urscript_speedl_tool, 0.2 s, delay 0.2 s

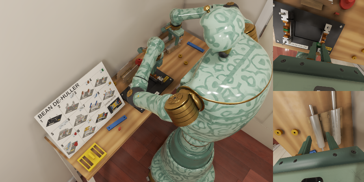R 241 1223 1197, 1 100 0, -65 0 76, 47. L 99 1171 914, -1 100 1, 62 0 79, 15. Base. Camera 1286, 0 83 55, 100 0 0

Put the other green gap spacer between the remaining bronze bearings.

speedl(in_tool([0.000, 0.000, 0.000, 0.00, 0.00, 0.00]), a=5) # right
rq_move(147) # right
speedl(in_tool([0.000, 0.009, 0.016, -0.02, 0.02, 0.04]), a=5) # left
rq_move(224) # left
set_base([0.000, 0.000, 0.00])
